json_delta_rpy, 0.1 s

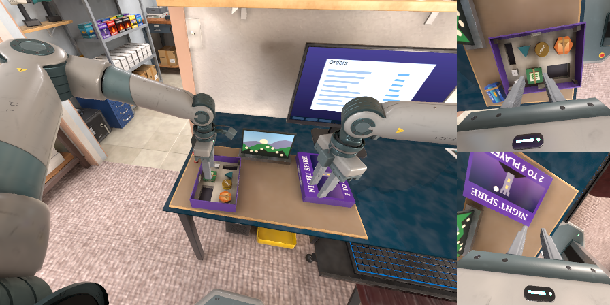R 505 -198 117, -1 0 -100, -93 -36 0, 36. L 546 171 70, 1 0 -100, -100 -7 -1, 49. Base. Camera 136 16 588, 70 14 -70, 19 -98 0

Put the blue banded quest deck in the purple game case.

{"right": {"position": {"x": -0.3, "y": 0.0, "z": 0.2}}, "left": {"position": {"x": 19.5, "y": 8.4, "z": 3.7}, "rotation": {"roll": 0.0, "pitch": -0.1, "yaw": 1.3}}}
